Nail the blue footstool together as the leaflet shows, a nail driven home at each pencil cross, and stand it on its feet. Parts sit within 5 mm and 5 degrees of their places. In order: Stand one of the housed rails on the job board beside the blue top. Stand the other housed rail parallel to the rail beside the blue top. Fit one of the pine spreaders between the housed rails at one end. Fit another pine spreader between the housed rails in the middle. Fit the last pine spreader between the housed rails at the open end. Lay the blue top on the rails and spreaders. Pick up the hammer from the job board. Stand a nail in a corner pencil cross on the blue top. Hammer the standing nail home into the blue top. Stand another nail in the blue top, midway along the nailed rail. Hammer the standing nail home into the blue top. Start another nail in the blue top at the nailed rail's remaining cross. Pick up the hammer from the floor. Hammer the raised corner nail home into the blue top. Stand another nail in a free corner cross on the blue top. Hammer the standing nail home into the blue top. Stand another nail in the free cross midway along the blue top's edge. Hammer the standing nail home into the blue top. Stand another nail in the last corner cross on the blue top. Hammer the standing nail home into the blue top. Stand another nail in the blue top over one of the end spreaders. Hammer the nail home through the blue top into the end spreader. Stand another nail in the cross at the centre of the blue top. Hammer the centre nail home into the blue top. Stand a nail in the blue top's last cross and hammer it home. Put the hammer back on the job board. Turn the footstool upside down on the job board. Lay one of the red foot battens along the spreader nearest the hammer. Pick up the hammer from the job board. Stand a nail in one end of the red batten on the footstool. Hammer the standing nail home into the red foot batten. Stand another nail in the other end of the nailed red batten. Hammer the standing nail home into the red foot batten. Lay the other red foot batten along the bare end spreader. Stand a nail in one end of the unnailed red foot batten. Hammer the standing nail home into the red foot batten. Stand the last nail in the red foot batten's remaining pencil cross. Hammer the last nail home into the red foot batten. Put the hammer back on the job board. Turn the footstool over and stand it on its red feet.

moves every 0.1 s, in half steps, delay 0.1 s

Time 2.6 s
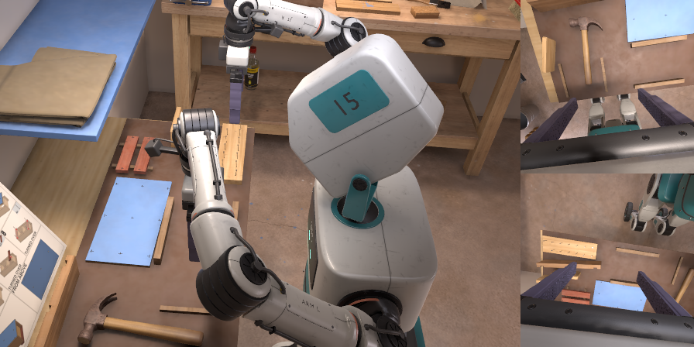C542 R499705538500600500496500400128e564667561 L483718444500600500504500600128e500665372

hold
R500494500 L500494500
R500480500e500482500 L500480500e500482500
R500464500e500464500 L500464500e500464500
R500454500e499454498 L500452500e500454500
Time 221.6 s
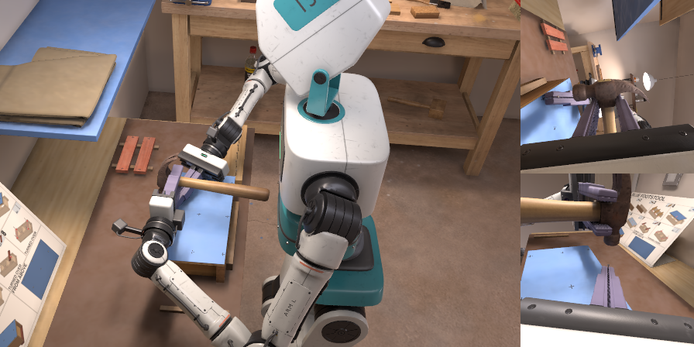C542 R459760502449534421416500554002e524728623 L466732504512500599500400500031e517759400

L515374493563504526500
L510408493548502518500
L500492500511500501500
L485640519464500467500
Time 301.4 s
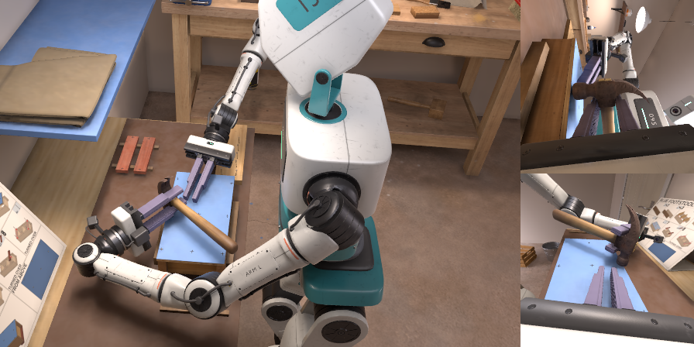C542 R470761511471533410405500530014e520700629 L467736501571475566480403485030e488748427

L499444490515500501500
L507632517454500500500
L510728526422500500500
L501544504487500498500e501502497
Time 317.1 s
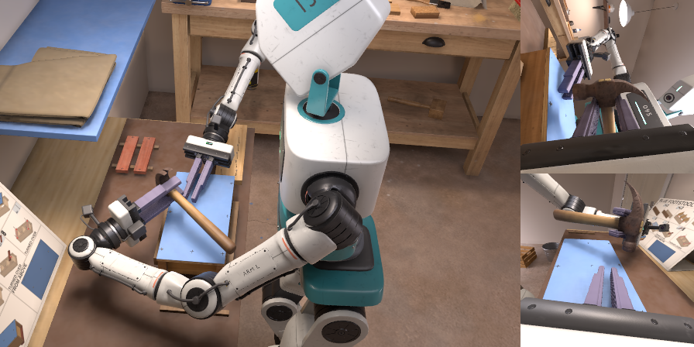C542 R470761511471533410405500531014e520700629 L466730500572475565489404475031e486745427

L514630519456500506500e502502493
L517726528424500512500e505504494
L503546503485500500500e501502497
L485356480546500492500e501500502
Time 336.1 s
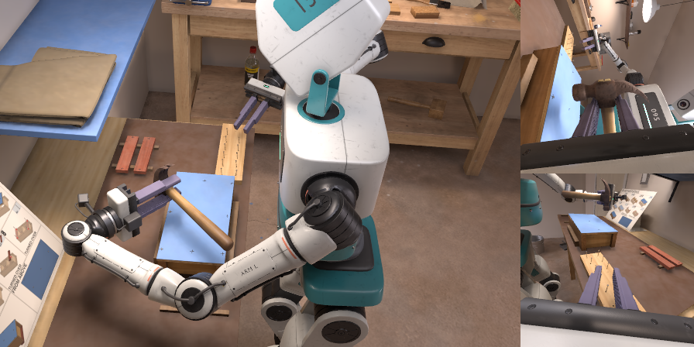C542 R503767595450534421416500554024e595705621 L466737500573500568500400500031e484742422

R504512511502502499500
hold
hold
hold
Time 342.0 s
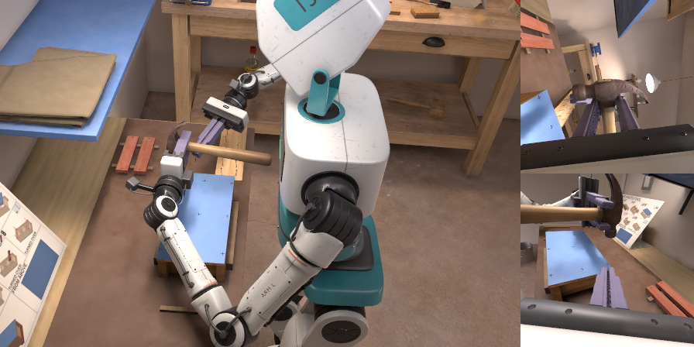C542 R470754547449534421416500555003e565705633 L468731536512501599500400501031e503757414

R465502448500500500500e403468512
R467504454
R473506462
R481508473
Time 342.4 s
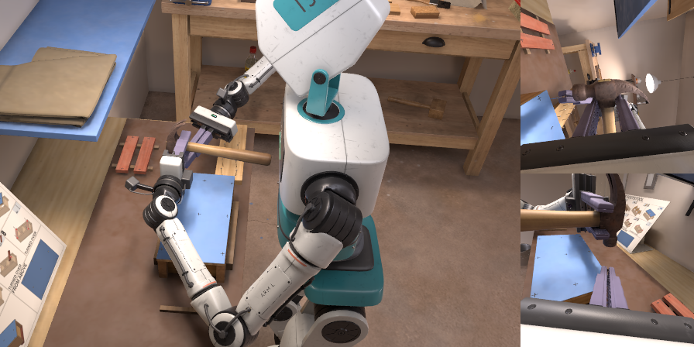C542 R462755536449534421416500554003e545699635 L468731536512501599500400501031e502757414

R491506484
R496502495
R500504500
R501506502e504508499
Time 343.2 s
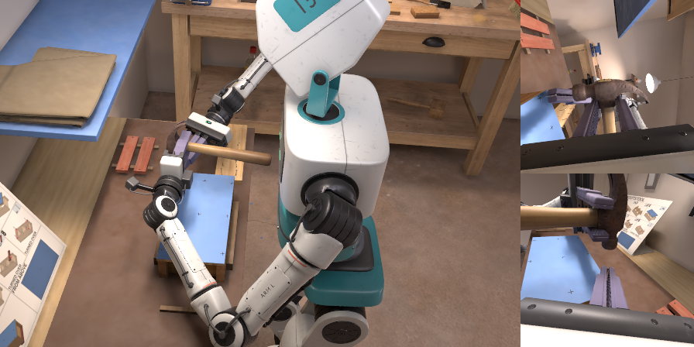C542 R460757533449533421416500554004e542701634 L468731536512501599500400501031e502757414

R501522502501502497505
R501520502
R500512500502500499505
hold
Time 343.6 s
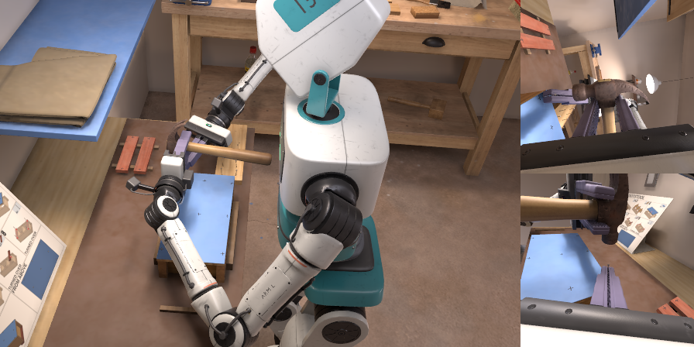C542 R460759533449533421416500554002e541702634 L468731536512501599500400501031e503757413

hold
hold
hold
hold
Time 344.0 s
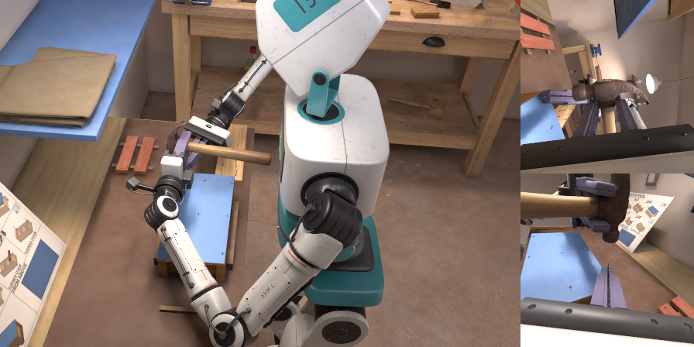C542 R460760533449533421416500554002e541702634 L468731536512501599500400501031e502757413

hold
R501504502495500504500
R501504504488500508500
R501504504484500509500
R501506504484502509500
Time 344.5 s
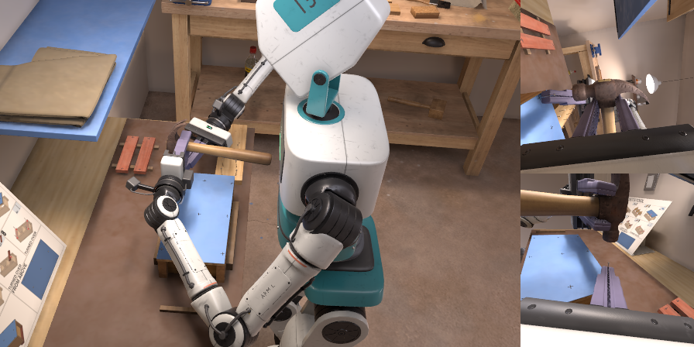C542 R460760533448526419416500554002e541705634 L468731536512501599500400501031e502757413

R501506504
hold
R501506502502500499500
hold
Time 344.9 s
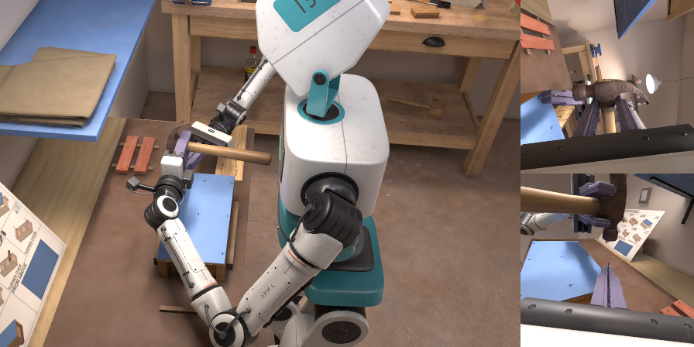C542 R461760533446519418416500555002e540706634 L468731536512501599500400501031e502757413

hold
L506432498536504514500
L510376493564506524500
L506408492547502516500
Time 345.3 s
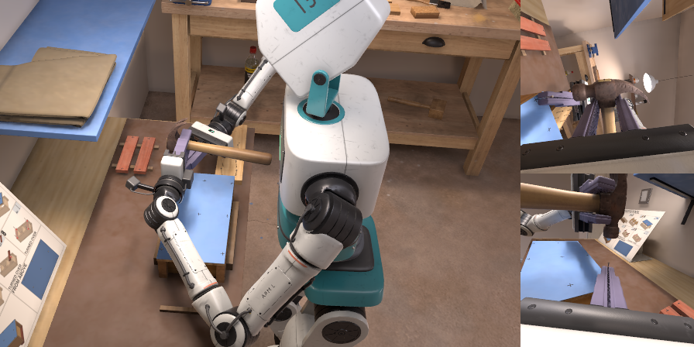C542 R461760533446518417416500554002e540706634 L469721535514484598507402483031e507763421

L498490501513500500500
L487638519467500469500e514496470
L484728530440500450500e507488456
L497550503489498491500e505498488
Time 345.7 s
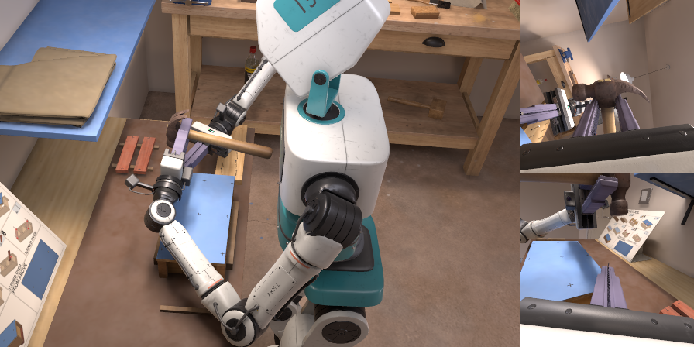C542 R461760533446518418416500554002e540705634 L467734537512487598496401488031e509763419

L514318477546500540500e493504530
L516314476546500538500
L506452494512500511500
L487636519468500470500
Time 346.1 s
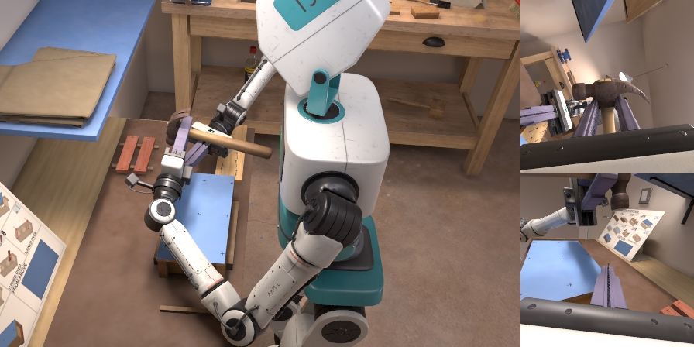C542 R461760533446518418416500554002e540705634 L469715535515473595511405471031e508763423

L482728529442500449500
L497548503488500489500e503498489
L512326477541500537500e485496519
L507382481513500527500e465476490
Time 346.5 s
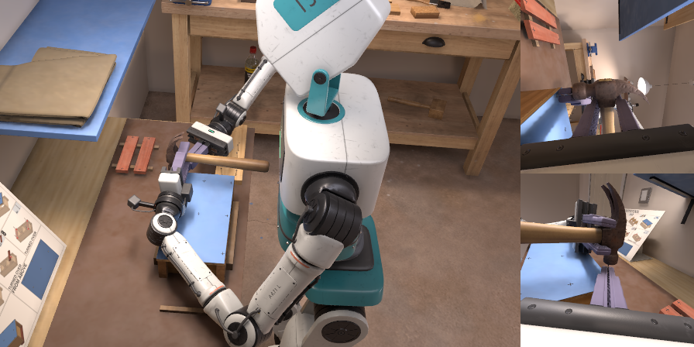C542 R461760533446518418416500554002e540705634 L467731537513484598498401484031e509763421

L493548498458498494500e456456449
L487586500460498486500
L494534500
L498504501497500499500
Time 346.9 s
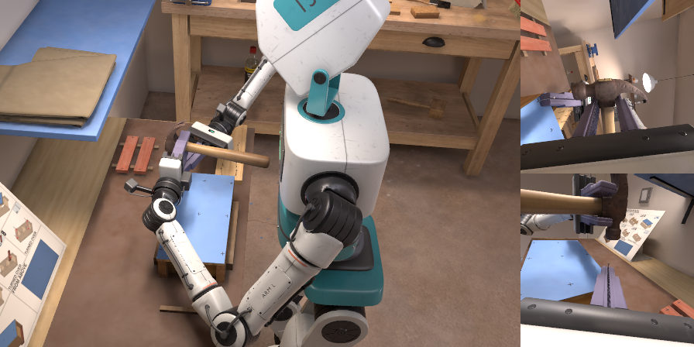C542 R461760533446518418416500554002e540705634 L467732536513499599500400499031e503757414

L500498500
hold
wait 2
R501502502502500499512
hold
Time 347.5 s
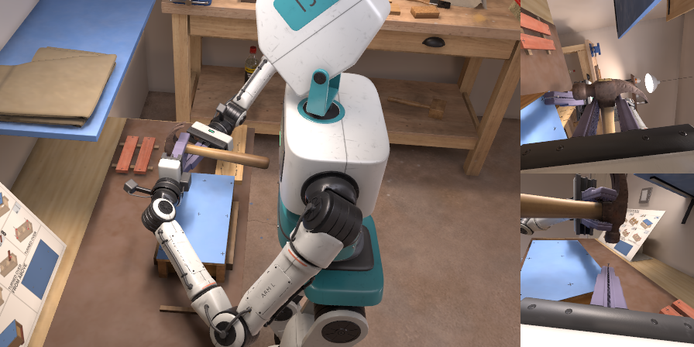C542 R461760533447519418416500554002e540705634 L467732536513500599500400500031e503757414

hold
hold
hold
R500500500
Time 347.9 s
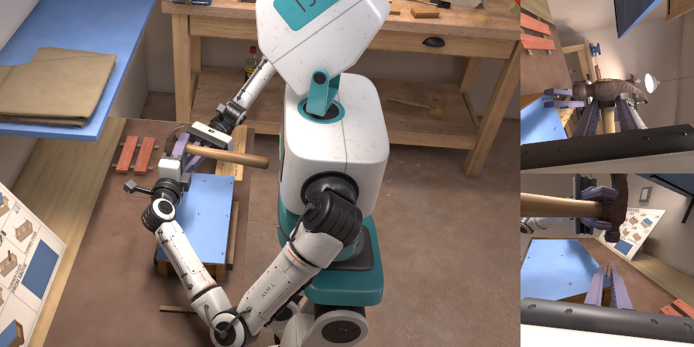C542 R461760534446519418416500555014e540705634 L467732536513500599500400500031e503757414

R507496508
R515492522
R527486540500500500503
R538482555
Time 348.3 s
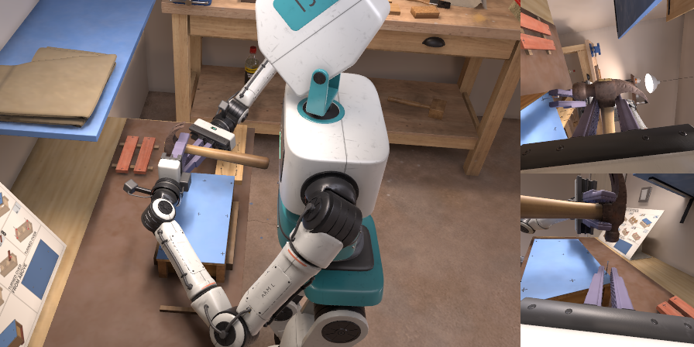C542 R464759539446519418416500555017e546703635 L467732536513500599500400500031e503757414

R550488566503500497506
R559496574505500496500
R562502577505498496500
R563502579505498496500
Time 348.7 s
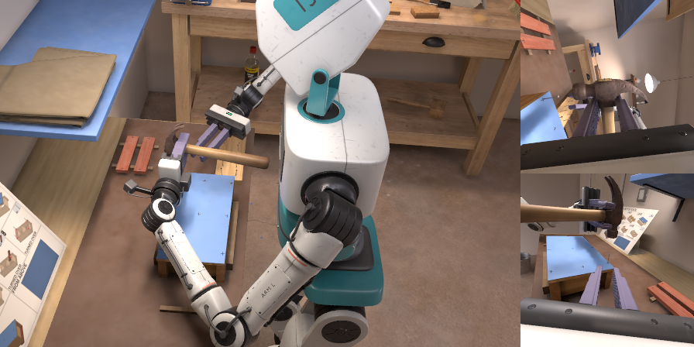C542 R476757554447523419416500555023e565695634 L467732536513499599500400499031e503757414

R563502579507498496500
R563502579507498496500
R562508577505500496500
R560518575505500496500
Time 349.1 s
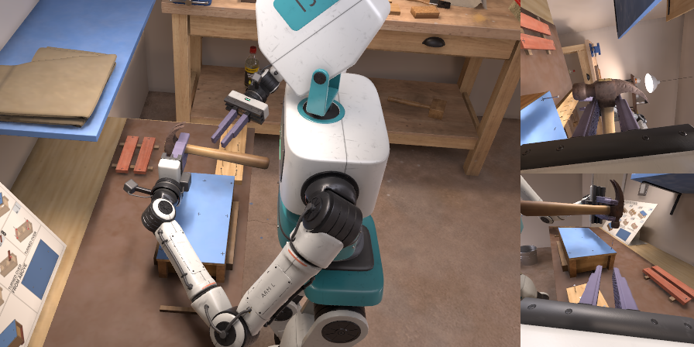C542 R490758572448529420416500555023e578686629 L467732536513499599500400499031e503757414

R555530573505498496500
R551544570505498496500
R546546559505500496500
R537536545
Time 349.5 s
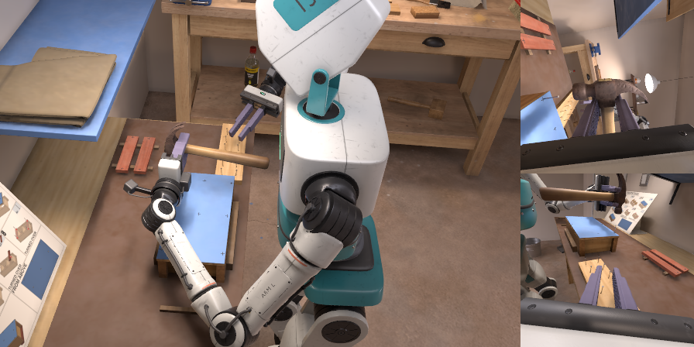C542 R501767587449534421416500555023e580684628 L467732536513500599500400500031e503757414

R524522528502500499500
R510510512
hold
R500500500
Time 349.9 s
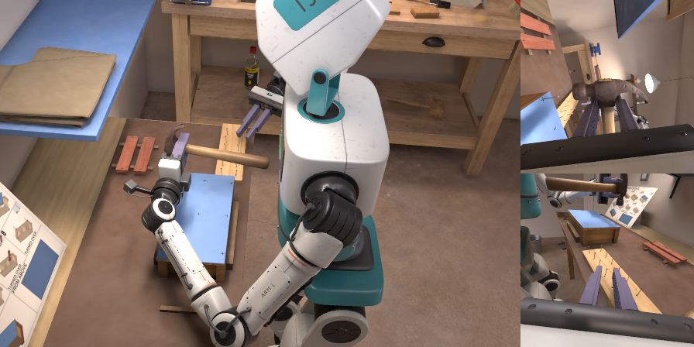C542 R504770590449535421416500555023e579685629 L467732536513500599500400500031e503757414

hold
L500498500500504500500
L501500497500510500500
L501500497500518500500
L501502496500526500500
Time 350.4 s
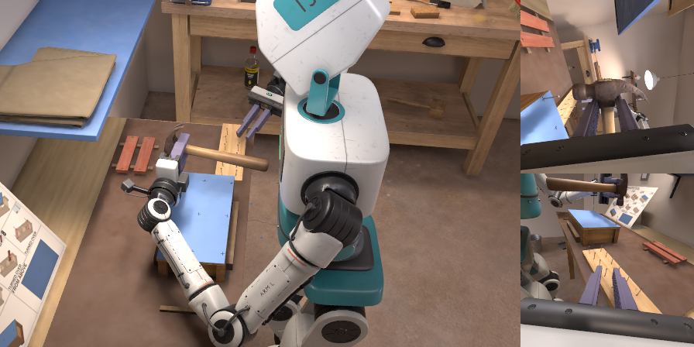C542 R504770590449535421416500555023e579685629 L467733535520500598500400500031e501756416

L501502496500530500500
L501500496500530500500
R500500500 L503500495498532501500
L502502493498532501500
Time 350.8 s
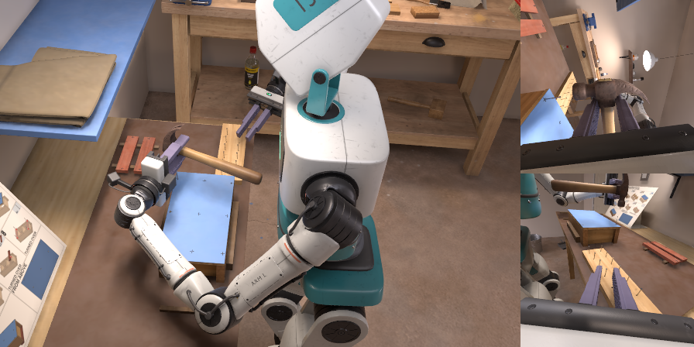C542 R504770590449535421416500555023e579685629 L467733534544500590500400500031e492751425

L502502493500532500500
L500502494500530500500
L500502494500526500500
L500502494500522500500
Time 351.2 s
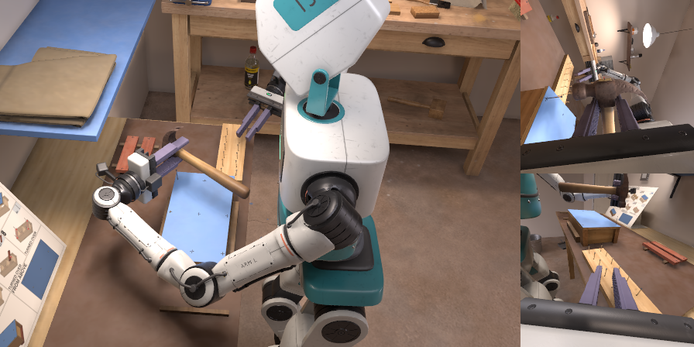C542 R504770590449535421416500555023e579685629 L467734532563499578500400500031e485744435

L501500496498514501500
hold
hold
hold
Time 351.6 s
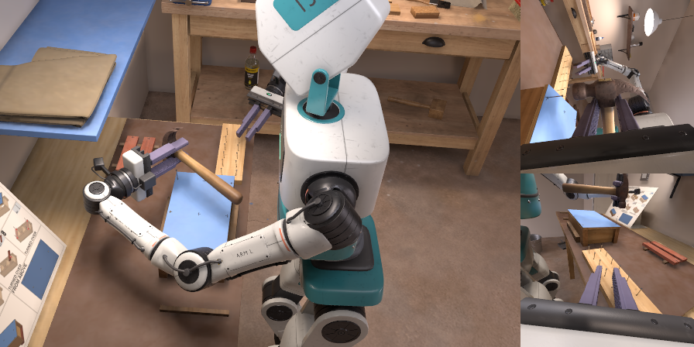C542 R504770590449535421416500555023e579685629 L467734532568500573500400501031e482741439

L505422496536502489500
L510356491565504479500e515518529
L508392491548504485500e509510522
L502486499508502493500e504504505
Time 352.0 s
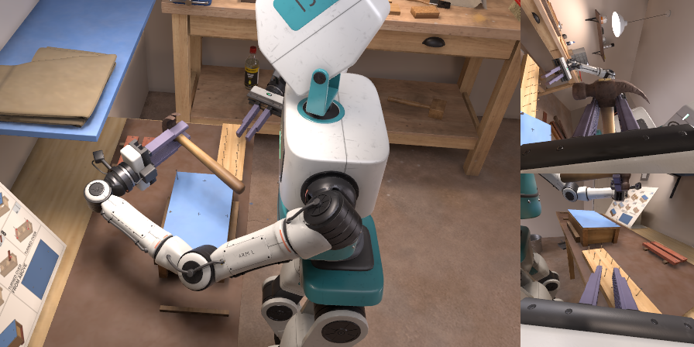C542 R504770590449535421416500555023e579685629 L469715530568472568491405471031e484743443

L501642523452500494500e505508490
L506730532423498495500e505508490
L501550504485498499500e505508496
L497320476558500505500e495494506
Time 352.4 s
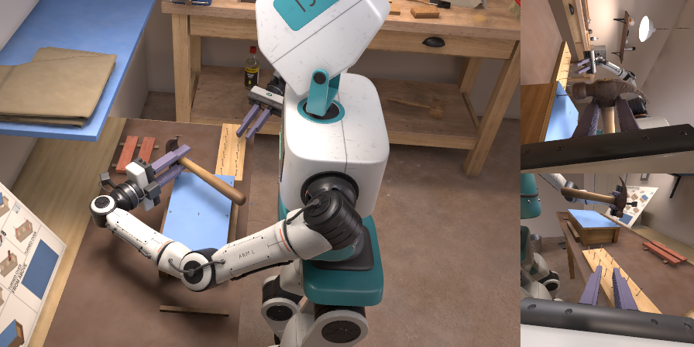C542 R504770590449535421416500555023e579685629 L469738534567488573487401496031e486745442

L496316474558500505500
L501448491516502503500
L502636520456500495500
L504730532424500493500
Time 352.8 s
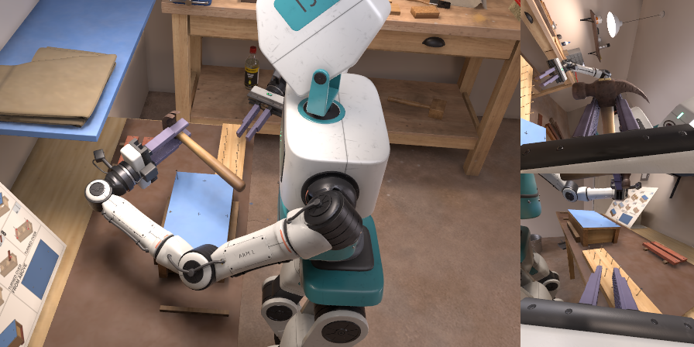C542 R504770590449535421416500555023e579685629 L469728533568482571489402486030e485744442

L501550504484500497500e503504495
L497320476557500507500e496490499
L496316474559498507500e495492504
L503450491517500501500
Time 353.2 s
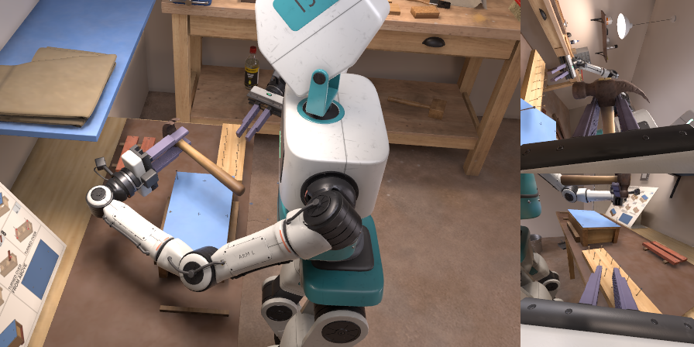C542 R504770590449535421416500555023e579685629 L469716531568475569491404473030e484743442

L502638520456500493500
L504732532424500493500
L501550504485500499500e501500496
L497322476557500507500e492490501
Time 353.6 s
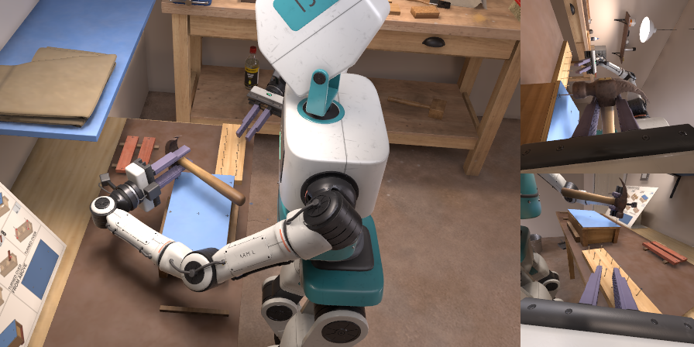C542 R504770590449535421416500555023e579685629 L469739534567489573487401497031e486745442

L496316474558500505500e494492506
L501448491517500501500e497496503
L502636520458500494500e506508492
L503730530425500494500e503506497
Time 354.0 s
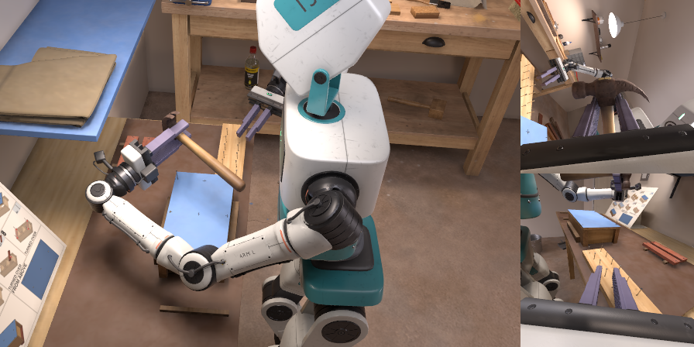C542 R504770590449535421416500555023e579685629 L469729533567483572489402487030e485744442

L501546504485500499500e503504497
L497334476551498509500e496494499
L491386480528500516500e486480490
L492550496469500522500e479472481
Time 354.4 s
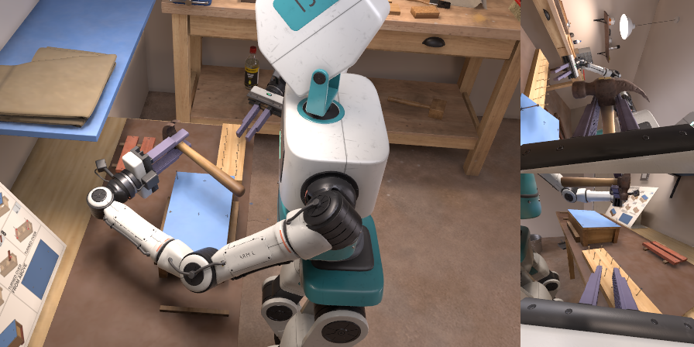C542 R504770590449535421416500555023e579685629 L468723532568484571494402483030e484742441

L490588501464498513500
L496534499
L502502499497500503500
hold
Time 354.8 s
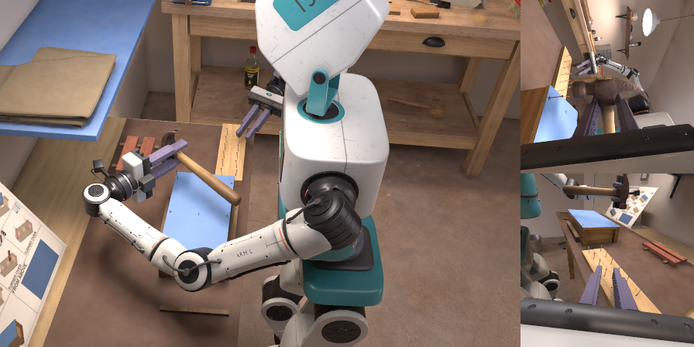C542 R504770590449535421416500555023e579685629 L467735532568500573500400500030e482741439

L503486495506500505500
L517432467531500532500
L533378437560500563500
L535374432573500579500
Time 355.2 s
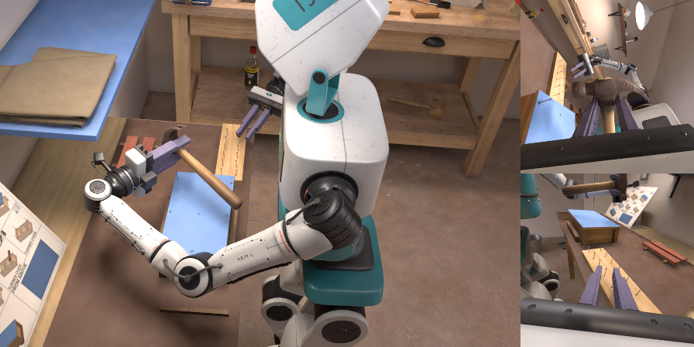C542 R504770590449535421416500555023e579685629 L471722525568500574525406478030e483742432

L527400445576500581500e502500479
L521420460576502581500e500500494
L518430465573502578500
L514456479547502550500
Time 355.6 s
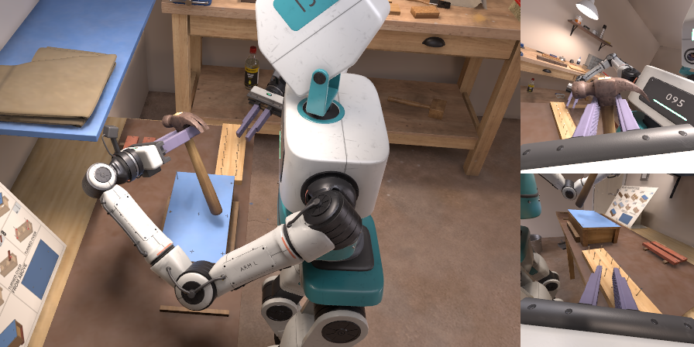C542 R504770590449535421416500555023e579685629 L476703515568501574568462438030e484742430

L504484492518500517511
L500498500
hold
hold
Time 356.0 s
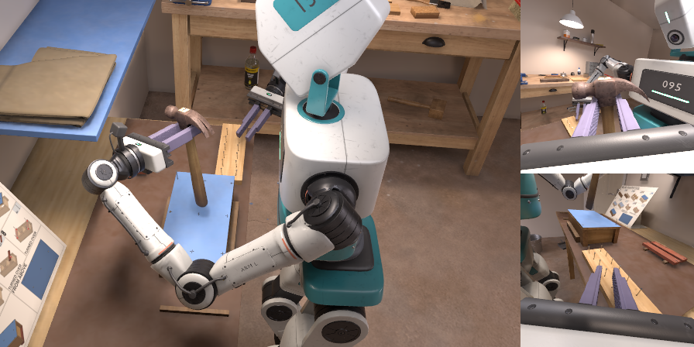C542 R504770590449535421416500555023e579685628 L476701514568500574571472435042e484743430

L500498500500500500490
L500498500500500500460
L500498500500500500460
L500498500500500500460
L500498500500500500460
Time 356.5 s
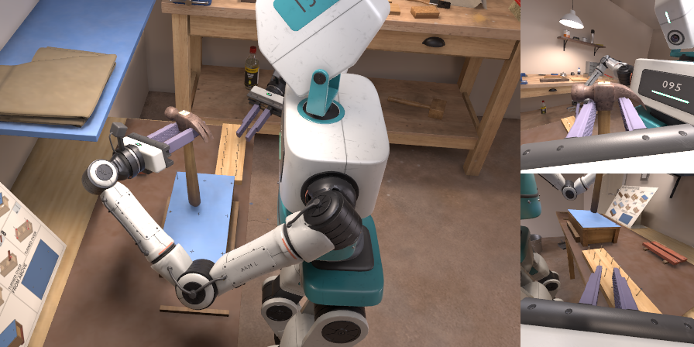C542 R504770590449535421416500555023e579685628 L476701514568500574571472435034e484742431

hold
L501502502497500497500
L494524514471500469500
L486550528441500435500
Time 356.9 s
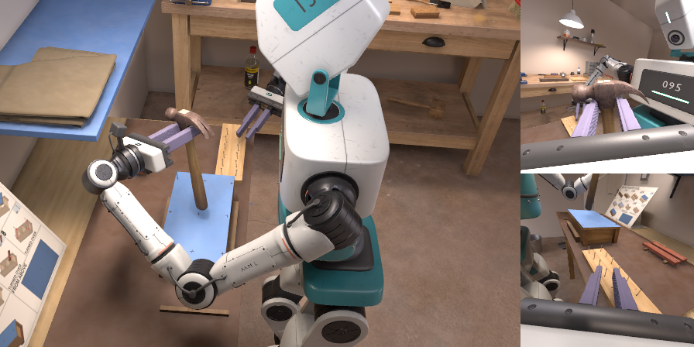C542 R504770590449535421416500555023e579685628 L476702514568500573570467436033e484742430

L480568538426500419500
L478580543424500419500
L471608560424500419500
L464632572427500422500
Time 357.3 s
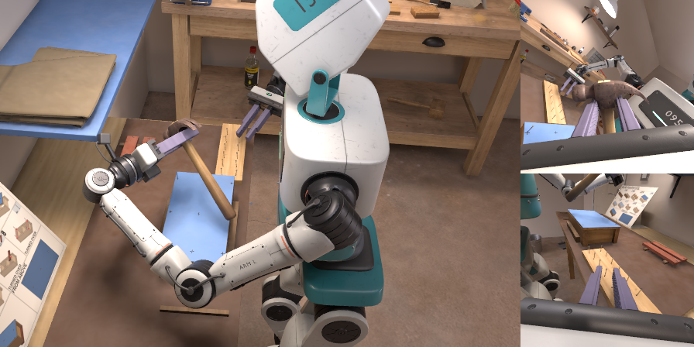C542 R504770590449535421416500555023e579685628 L471719523568500573530409472033e483742433

L476596552453500450500
L491534519482498483500
hold
hold
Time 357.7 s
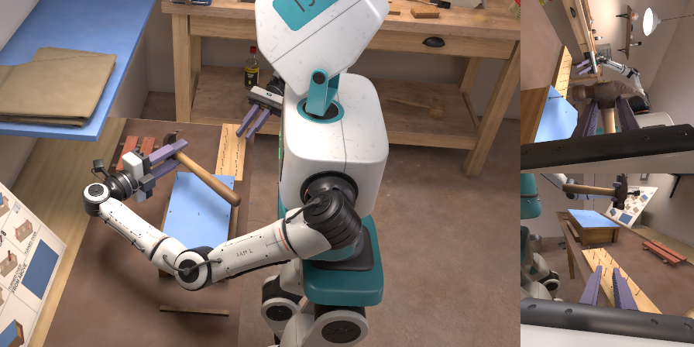C542 R504770590449535421416500555023e579685628 L467735532568500573499400500033e483741439

L500426500536502489500e504504520
L499366498566504475500e511510543
L501400496549504482500
L500490500510502493500
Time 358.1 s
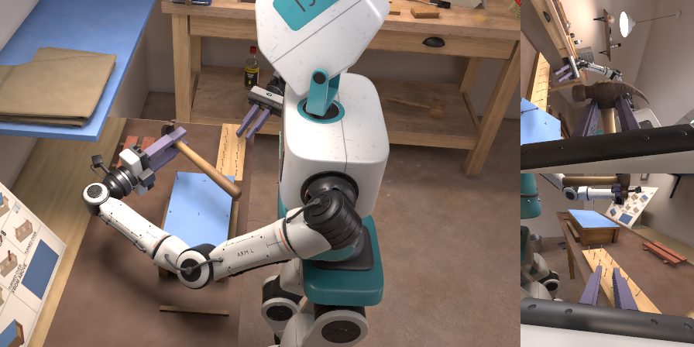C542 R504770590449535421416500555023e579685629 L467718531568472568489405472033e484742445

L504642520455500496500
L511732528423500495500
L503550503482498497500e503508489
L497356484544498505500e494494494
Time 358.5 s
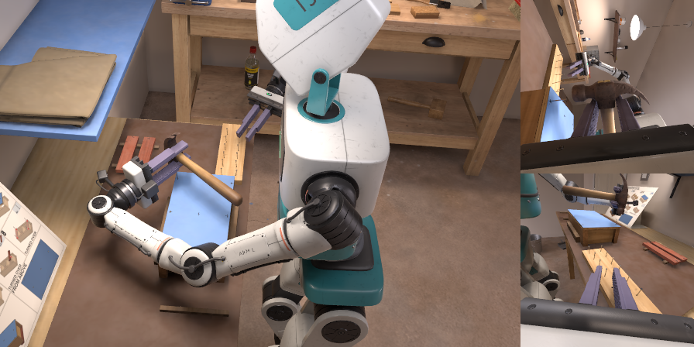C542 R504769590449535421416500555023e579685629 L468742534567488573486401497033e485744444

L497466499511500501500e497500497
L509656516447502498500e500502500
L500542500490500495500e504506499
L495360483545500504500e497494503
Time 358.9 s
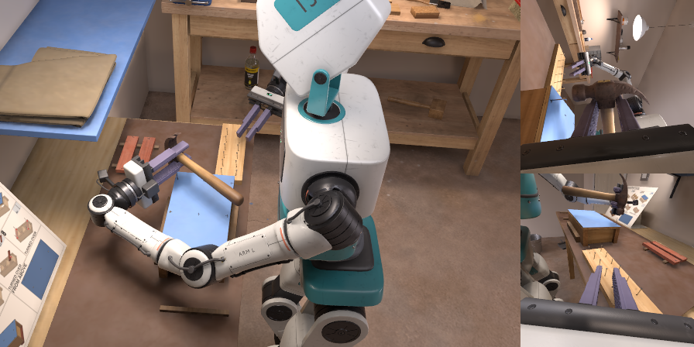C542 R504769590449535421416500555023e579685628 L468742534567488573485401497033e485744444

L497468499509500501500e499498498
L510658518445500499500e501502497
L501544502488498495500e506508498
L495360483545500504500e497496503
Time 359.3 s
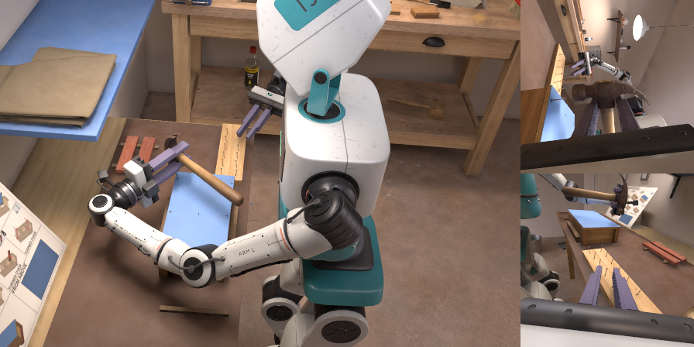C542 R504769590449535421416500555023e579685629 L468743535567489573486401498032e485744443

L499470498509500501500e497500499
L512658517447502498500e502502499
L500542500490500495500e504506499
L491344480549500508500e494492502
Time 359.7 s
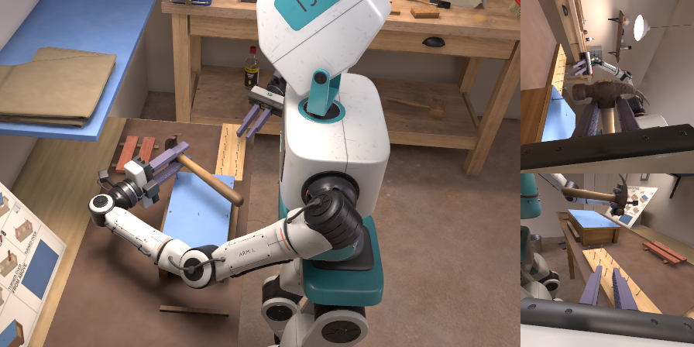C542 R504769590449535421416500555023e579685628 L468743535567489573486401499032e485744443

L492386482526500517500e485482486
L504540492467500527500
L499580496463498516500
L497532497485498507500
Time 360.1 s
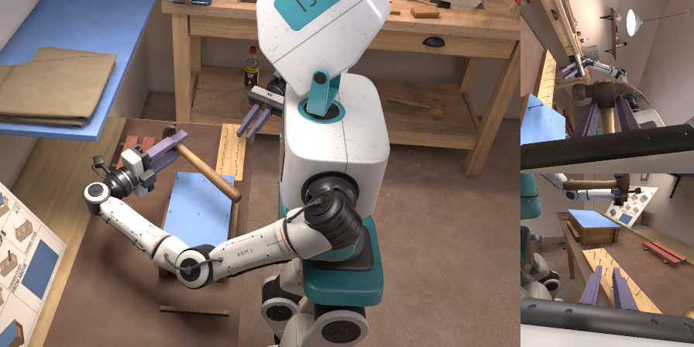C542 R504770590449535421416500555023e579685628 L468734532569497573499400497032e482741439

hold
hold
L497438499527502479500
L495388497549504461500
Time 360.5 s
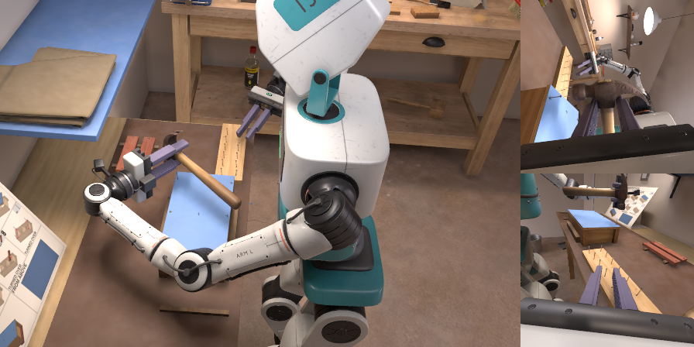C542 R504770590449535421416500555023e579685628 L467734532568497573499400497032e483742440

L497416497537504471500
L501494502505502490500
L507642521453500496500e505506488
L512732530423500495500e505506490
